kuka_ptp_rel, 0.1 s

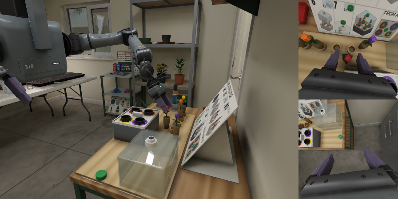R joints 35 94 -12 141 -75 7 -43, 383 -334 286, 44 21 -87, 16 -98 -15, 94. L joints 102 38 -119 97 -47 -21 -38, 639 208 131, 57 -4 -82, -6 -100 0, 54. Torso joints 550. Base. Camera 850 -554 436, -36 88 -32, 93 38 0

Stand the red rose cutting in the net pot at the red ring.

R: PTP_REL {A1 -0.05, A2 0.57, A3 -0.82, A4 0.09, A5 0.94, A6 -0.30, A7 -0.11}
L: PTP_REL {A1 -1.78, A2 -0.63, A3 -0.69, A4 -1.23, A5 1.98, A6 -0.75, A7 -0.79}
SET_torso({t1 2.4})
